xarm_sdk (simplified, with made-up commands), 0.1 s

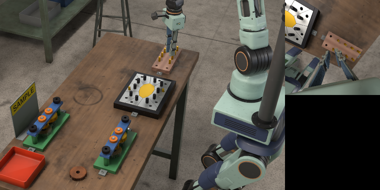R 421 -138 93, 0 1 -100, 79 -61 0, 21. Base. Camera -248 1374 1126, 37 -70 -62, -87 -49 3
arm.set_servo_cartesian([420.9, -138.4, 93.1, -179.8, -0.4, 52.5])
arm.set_gripper_position(129)
base.move(0.0, 0.0, 0.0)

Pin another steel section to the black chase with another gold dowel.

arm.set_servo_cartesian([420.2, -141.3, 88.1, -180.1, -0.1, 52.4])
base.move(-0.2, 0.2, 0.0)
